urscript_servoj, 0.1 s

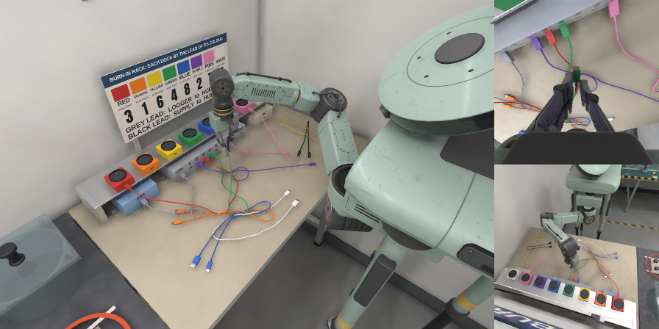R joints 54 106 -71 102 110 -105 74, 685 -4 965, -1 0 -100, -35 -94 0, 11. Torso joints 580. Base. Camera 123 525 1582, 49 -56 -67, -76 -66 -1
servoj([0.9478, 1.8438, -1.2312, 1.7788, 1.9278, -1.8350, 1.2858])
rq_move(232)
set_torso([0.580])
set_base([0.000, 0.000, 0.0000])

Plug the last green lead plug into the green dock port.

servoj([0.8657, 1.8375, -1.2571, 1.6802, 1.8789, -1.8378, 1.1011])
rq_move(242)
set_torso([0.581])
